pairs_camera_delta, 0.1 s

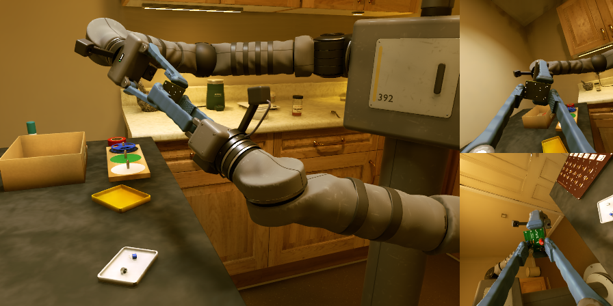R -104 -104 613, 64 53 -55, -53 83 19, 33. L -98 -88 591, -64 -55 54, 55 17 82, 49. Camera 345, 1 -95 -30

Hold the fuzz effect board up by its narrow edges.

R: position x=+0 y=+0 z=-1 grip=+15 | L: position x=+0 y=+0 z=+0 rotation rx=+0.0 ry=-0.1 rz=+0.0 grip=-10
